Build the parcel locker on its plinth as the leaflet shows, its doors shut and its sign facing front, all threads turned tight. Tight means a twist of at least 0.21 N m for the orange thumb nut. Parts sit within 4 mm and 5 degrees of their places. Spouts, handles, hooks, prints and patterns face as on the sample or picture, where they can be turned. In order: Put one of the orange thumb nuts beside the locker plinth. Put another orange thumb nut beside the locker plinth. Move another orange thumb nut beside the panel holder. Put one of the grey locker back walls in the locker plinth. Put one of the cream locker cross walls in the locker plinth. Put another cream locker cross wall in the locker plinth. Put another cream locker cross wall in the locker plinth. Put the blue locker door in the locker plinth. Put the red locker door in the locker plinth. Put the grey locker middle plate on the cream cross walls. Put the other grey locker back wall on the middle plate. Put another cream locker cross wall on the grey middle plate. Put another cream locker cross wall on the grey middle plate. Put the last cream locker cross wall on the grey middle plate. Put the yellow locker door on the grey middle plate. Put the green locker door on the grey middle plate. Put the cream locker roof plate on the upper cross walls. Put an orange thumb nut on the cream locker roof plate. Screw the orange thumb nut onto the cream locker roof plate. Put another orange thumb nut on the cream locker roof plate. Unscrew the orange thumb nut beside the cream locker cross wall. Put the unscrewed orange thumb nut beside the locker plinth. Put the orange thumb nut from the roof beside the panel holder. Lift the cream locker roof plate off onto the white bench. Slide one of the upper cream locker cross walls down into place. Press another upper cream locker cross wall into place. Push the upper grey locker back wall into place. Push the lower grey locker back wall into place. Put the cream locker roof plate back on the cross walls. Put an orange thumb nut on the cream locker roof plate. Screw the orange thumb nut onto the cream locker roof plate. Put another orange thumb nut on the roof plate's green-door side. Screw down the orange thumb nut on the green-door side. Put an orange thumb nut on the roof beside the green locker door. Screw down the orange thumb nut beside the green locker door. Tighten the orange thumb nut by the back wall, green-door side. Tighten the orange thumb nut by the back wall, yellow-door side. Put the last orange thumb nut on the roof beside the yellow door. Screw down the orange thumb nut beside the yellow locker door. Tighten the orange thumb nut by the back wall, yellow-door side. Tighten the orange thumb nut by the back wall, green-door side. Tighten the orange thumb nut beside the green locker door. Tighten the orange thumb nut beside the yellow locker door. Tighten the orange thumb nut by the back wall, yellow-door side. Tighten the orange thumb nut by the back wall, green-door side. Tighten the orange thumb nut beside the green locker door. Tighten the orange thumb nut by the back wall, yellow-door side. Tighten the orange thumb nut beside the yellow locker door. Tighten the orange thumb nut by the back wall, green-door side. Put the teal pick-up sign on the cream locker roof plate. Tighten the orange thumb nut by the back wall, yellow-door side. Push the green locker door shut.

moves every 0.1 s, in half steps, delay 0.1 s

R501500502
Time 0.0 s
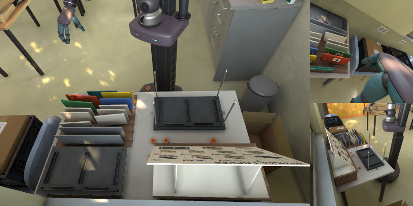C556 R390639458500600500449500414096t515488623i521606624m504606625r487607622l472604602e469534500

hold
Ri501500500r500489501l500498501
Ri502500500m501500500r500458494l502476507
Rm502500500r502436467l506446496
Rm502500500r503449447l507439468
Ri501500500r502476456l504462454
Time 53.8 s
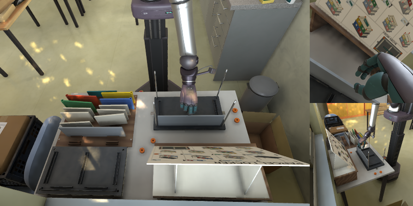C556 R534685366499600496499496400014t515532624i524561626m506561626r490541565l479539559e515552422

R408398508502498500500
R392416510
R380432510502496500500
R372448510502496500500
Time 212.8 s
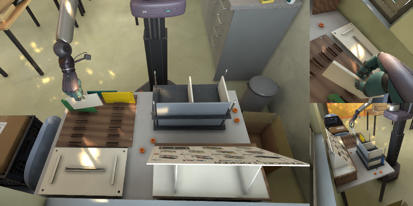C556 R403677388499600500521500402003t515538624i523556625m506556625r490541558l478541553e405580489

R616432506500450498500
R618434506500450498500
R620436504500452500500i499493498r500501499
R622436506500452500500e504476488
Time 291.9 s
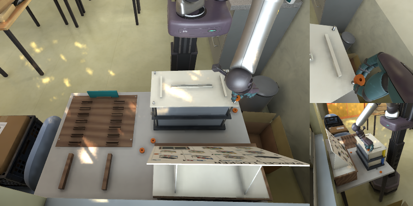C556 R581663363500600500579500562020t515530624i523564625m506565625r490543556l478542551e583543393

R498512502
R498512502
R496514502
R496514502
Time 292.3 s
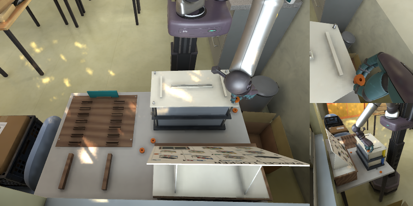C556 R581666363500600500579500562020t515530624i523564625m506565625r490543556l478542551e583545392

R498512502
R498508502
hold
Rt500516496i499491498m500490496
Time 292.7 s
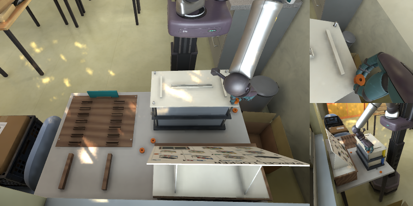C556 R581668363500600500579500562020t515530624i523564625m506565625r490543556l478542551e583546391

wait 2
R496500502500502500500
R498500502500512500500t501517495
R500500502500528500500
R502500502500562500500
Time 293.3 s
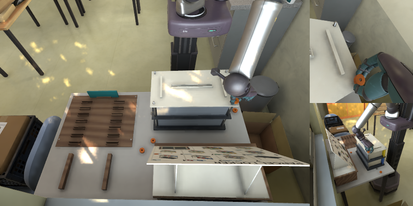C556 R581668363500600500581500559020t515530624i524564626m507565625r490543556l478542551e582545391

R502500502500596500500
R500500502500622500500e486460518
R500500502500632500500
R500500502500634500500
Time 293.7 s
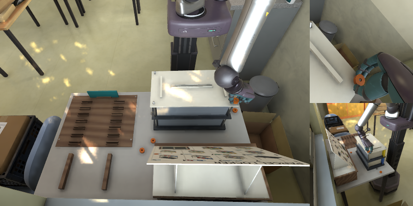C556 R581668363500600500600500509020t515529625i524564626m507565625r490543556l478542551e580540393

R500500502500634500500e513466540
R498500502500634500500
R498500502500634502500t502519494e559484567
R498500502498634502500
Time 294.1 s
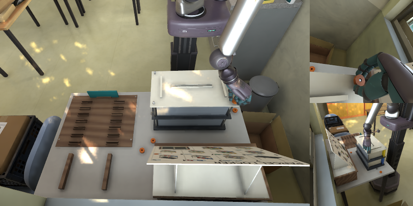C556 R582668363500600501577500437020t515528625i524563625m507564625r490543556l478542551e583534401

R496500502498634502500e598504606
R496500502498634500500
R494500502498636500500
R494500502498636500500
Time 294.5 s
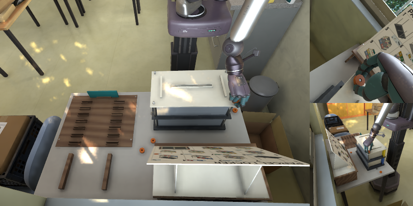C556 R581668363500600500511500401020t515528625i524563625m507564625r490543556l478542551e599536419

R496500504500636500500e637618690
R500500504500634500500i498492497m499494497e623654680
R502498502498634500500
R502498502498634502500
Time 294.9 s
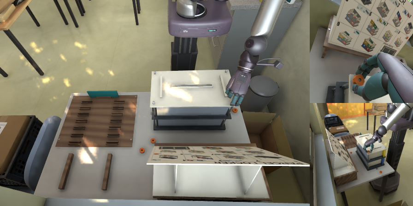C556 R581668363501600501438501422020t517529625i524563625m506563624r490543556l478542551e619556446

R500498502498634502500
R498498502500634502500
R498498502500632502500
R498498502502632502500
